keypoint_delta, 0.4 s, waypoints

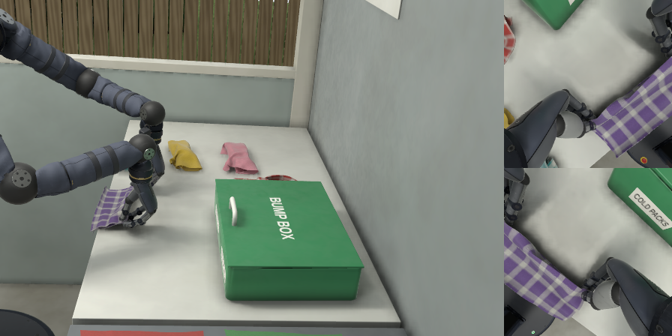R -275 801 1474, -63 78 -3, 77 62 17, 0, tips 12 39 124, 21 51 126, 4 52 126, -13 47 121, -27 49 109. L -285 800 1689, -62 78 -3, -78 -62 9, 0, tips 16 -41 126, 23 -55 127, 4 -51 126, -13 -47 121, -28 -49 109. Base. Camera 832, 3 39 92, 100 -8 0

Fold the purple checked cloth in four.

R539510503491490499489491499t506524490i499486494m501493497r500500500l500501500 L539511504490491499488492499t502474489i497516494m501507496r500500500 B500500500
